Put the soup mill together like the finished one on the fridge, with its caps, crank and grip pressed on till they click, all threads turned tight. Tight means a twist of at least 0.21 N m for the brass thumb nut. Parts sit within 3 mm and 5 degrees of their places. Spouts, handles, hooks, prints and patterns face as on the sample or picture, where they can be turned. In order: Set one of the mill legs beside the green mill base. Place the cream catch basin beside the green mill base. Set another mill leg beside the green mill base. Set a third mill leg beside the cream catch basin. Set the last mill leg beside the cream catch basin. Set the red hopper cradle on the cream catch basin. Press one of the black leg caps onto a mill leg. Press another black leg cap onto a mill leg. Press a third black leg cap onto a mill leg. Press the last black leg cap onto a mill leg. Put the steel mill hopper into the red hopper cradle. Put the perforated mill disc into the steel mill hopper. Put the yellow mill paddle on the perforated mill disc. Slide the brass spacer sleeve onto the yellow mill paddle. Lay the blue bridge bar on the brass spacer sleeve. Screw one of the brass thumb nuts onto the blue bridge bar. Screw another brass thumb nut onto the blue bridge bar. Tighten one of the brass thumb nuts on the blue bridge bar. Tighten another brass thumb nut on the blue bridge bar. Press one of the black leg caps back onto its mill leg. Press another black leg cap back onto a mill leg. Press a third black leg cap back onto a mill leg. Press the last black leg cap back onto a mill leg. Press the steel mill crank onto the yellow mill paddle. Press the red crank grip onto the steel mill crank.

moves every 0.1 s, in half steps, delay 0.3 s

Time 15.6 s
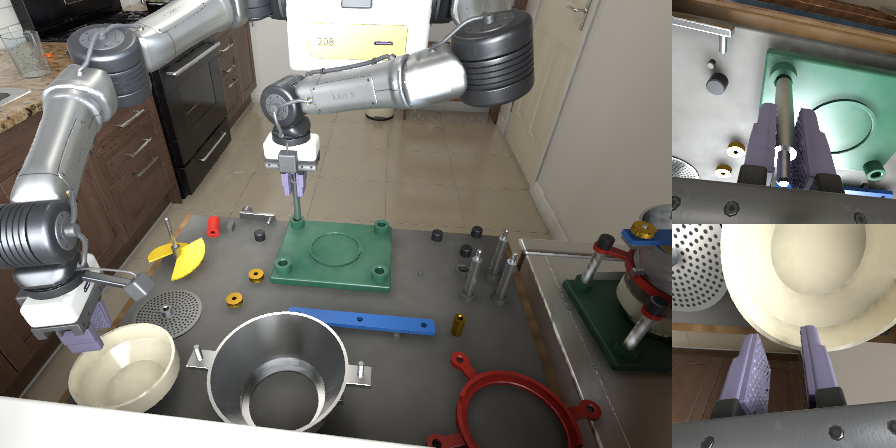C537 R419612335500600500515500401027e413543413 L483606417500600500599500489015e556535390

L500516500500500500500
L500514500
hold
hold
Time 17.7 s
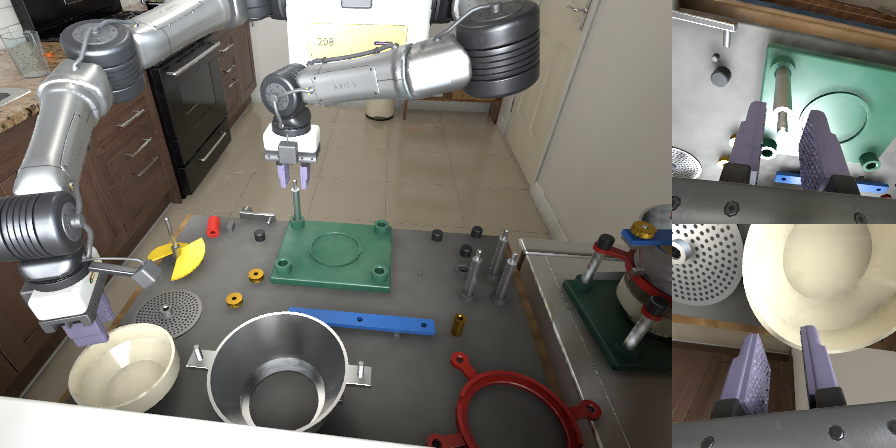C537 R421610337500600500528500404027e409541415 L484596416499600500600501491034e560527389

R505502506 L593502445500476498500
L593502445500476500500e600490511
L593504445500478500500
L593502445500478500500
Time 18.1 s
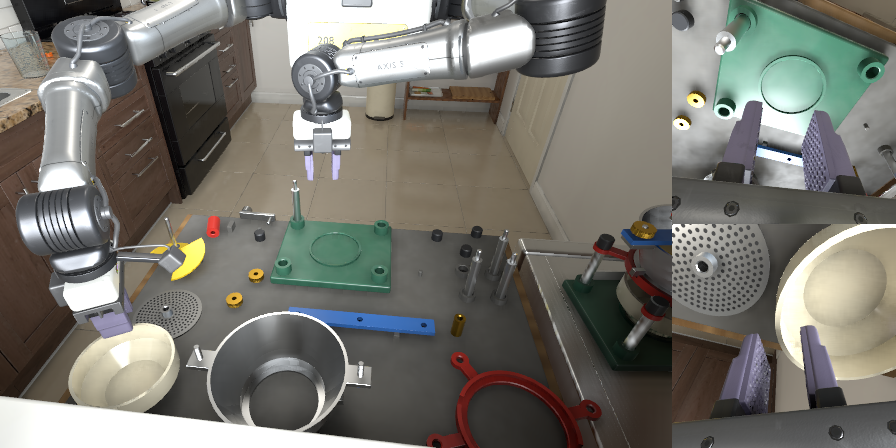C537 R425612341500600500540500408027e406541417 L502590406500600500599500510034e582524388

L593502445500478500500
L593502445500476498500
L593502445500476498500
L593502445500478500500e572496536
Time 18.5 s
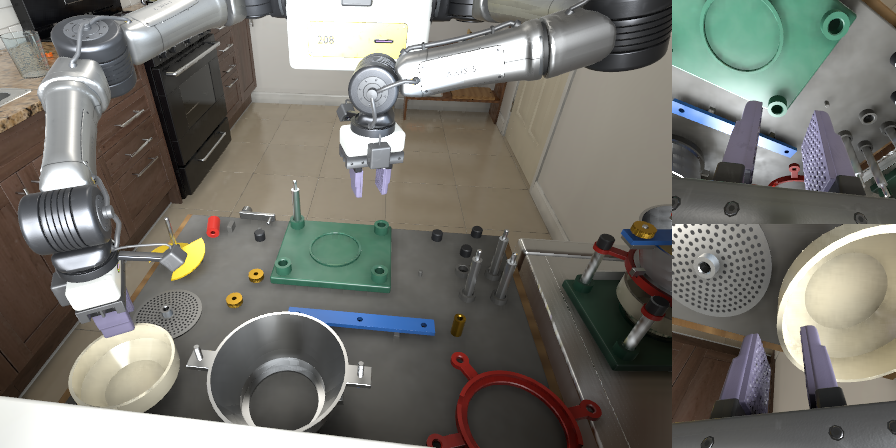C537 R425612341500600500540500408027e406541417 L522591394499600500596501528034e604523393

L593502445500478500500e571496538
L593504445500476500500e565500539
L585514450500476500500e550502533
L574528458500476498500e535512524
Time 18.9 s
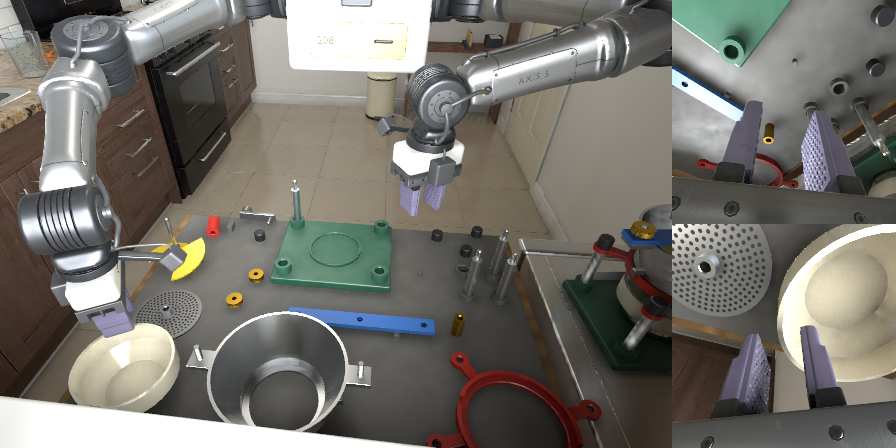C537 R425612341500600500540500408027e406541417 L543592382500600500590500544034e621523401

L545536473500482498500
L517536490500490500500
L502520498498494500500
hold
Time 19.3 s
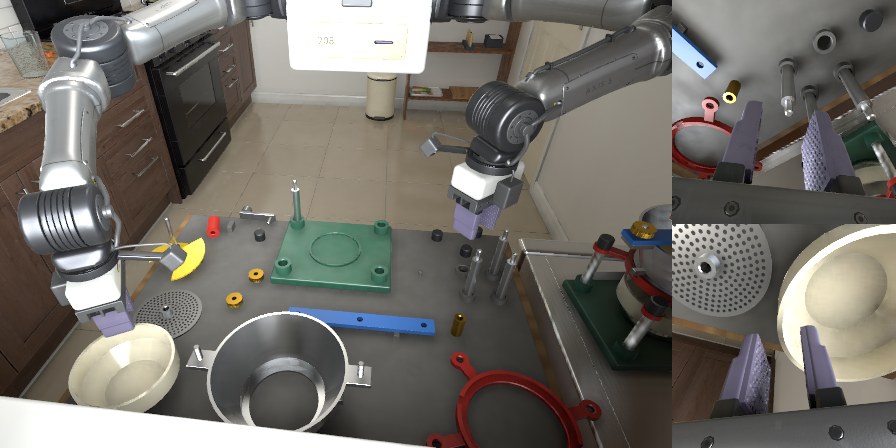C537 R425612341500600500540500408027e406541417 L560596371500600500580500560034e629525407

L500500500500500500500
hold
hold
R500510500
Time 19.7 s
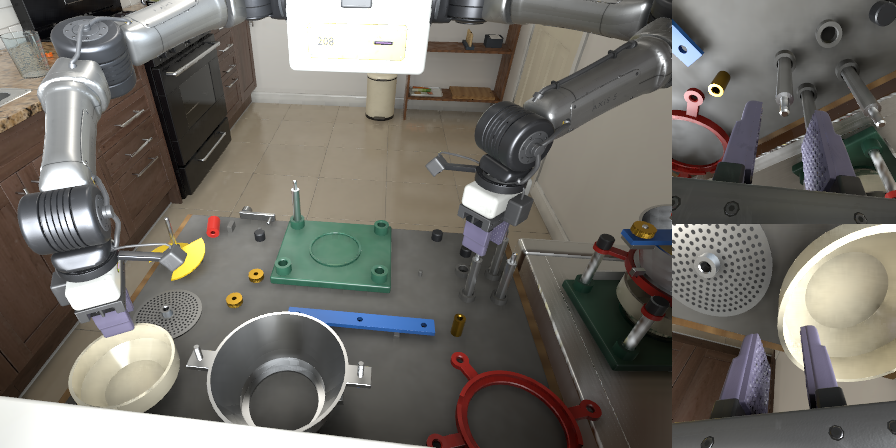C537 R425612341500600500540500408027e406541417 L561599371500600500578500562034e629526407

R500520502
R502532502
R500536500
R500530500
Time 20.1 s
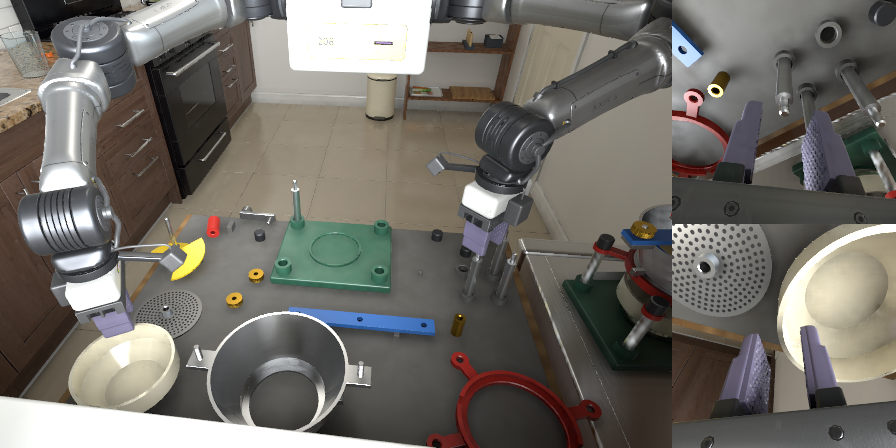C537 R425613341500600500540500408027e407543417 L561599371500600500578500562034e629526407

R500520500
hold
R500504500
R500500500500498500473
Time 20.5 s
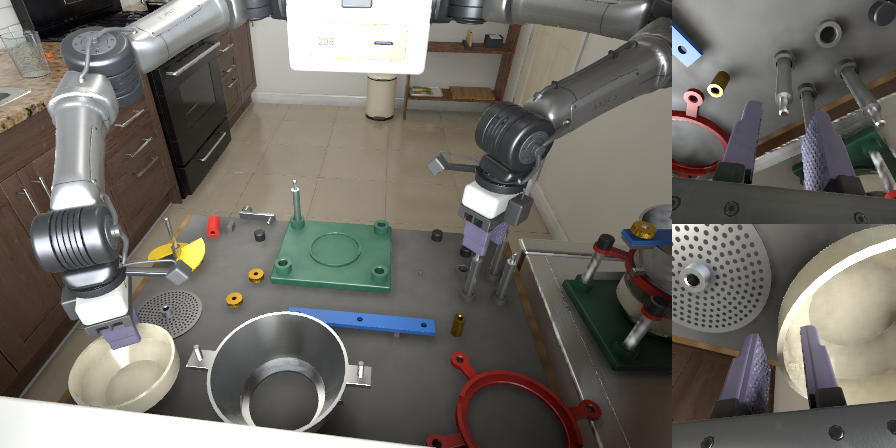C537 R425620342500600500540500408027e409546417 L561599371500600500578500562034e629526407

hold
hold
hold
hold
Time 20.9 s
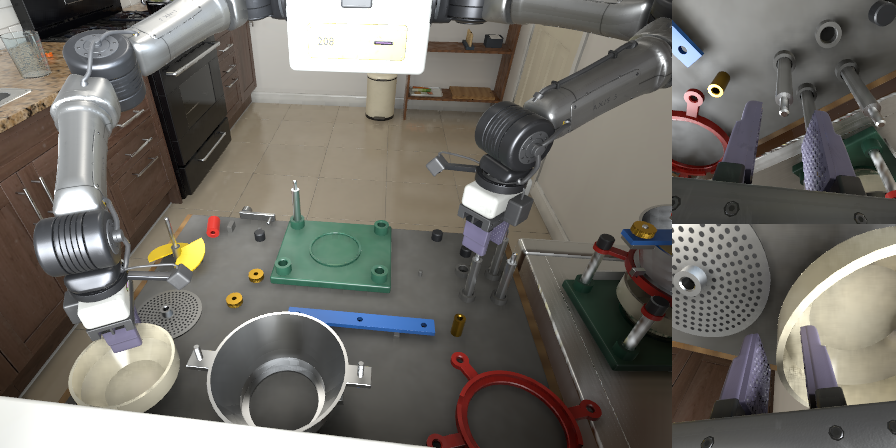C537 R425621342500600500540500408027e409546417 L561599371500600500578500562034e629526407

hold
hold
hold
R500484500500498500500
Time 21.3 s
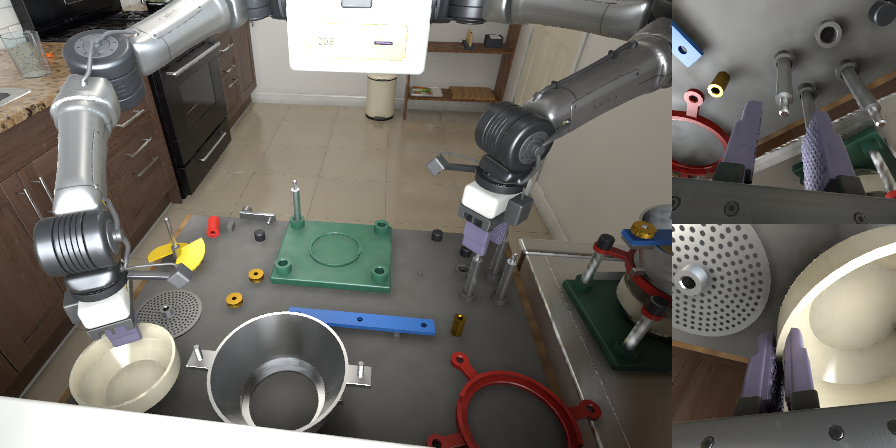C537 R425621342500600500540500409006e409546417 L561599371500600500578500562034e629526407

R500464500500494500500
R500432498498486498500
R502406502498478498500
R513396513500472500500
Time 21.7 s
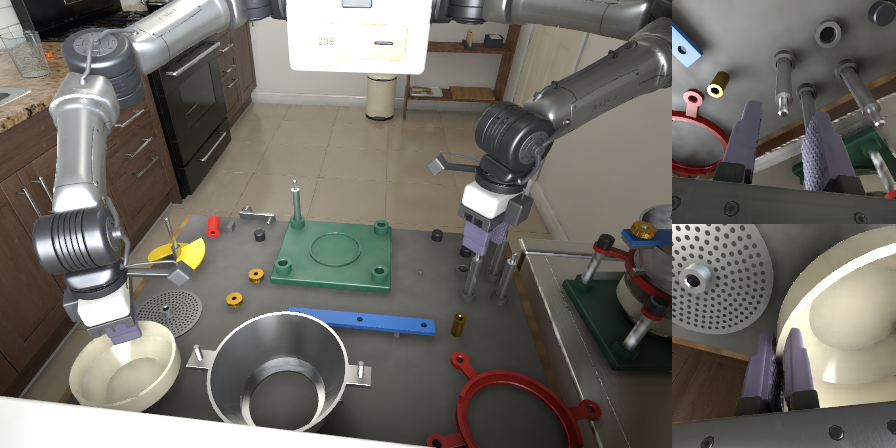C537 R425618342500600501542501409006e408545417 L561599371500600500578500562034e629526407

R529404527500468500500
R549428543500464498500
R565454559500464498500e470466521
R574484568500468500500e479478514
